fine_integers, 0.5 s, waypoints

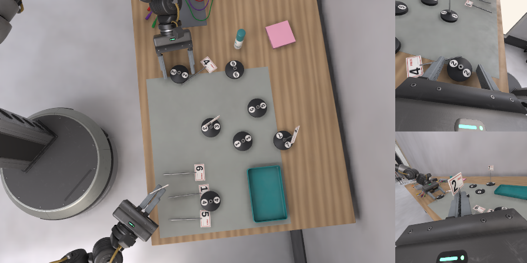R 555 284 137, 0 100 0, 100 0 0, 3. L 359 593 20, 63 -53 -57, -64 -76 0, 76. Camera 623 359 1037, -10 12 -99, 78 63 0
55479,28435,13692,-12085,-12076,-12035,286,35912,59261,1964,23826,-8718,12433,7613

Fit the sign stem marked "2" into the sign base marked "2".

55474,28431,13691,-12089,-12081,-12034,0,35918,59304,1935,23839,-8717,12439,3613
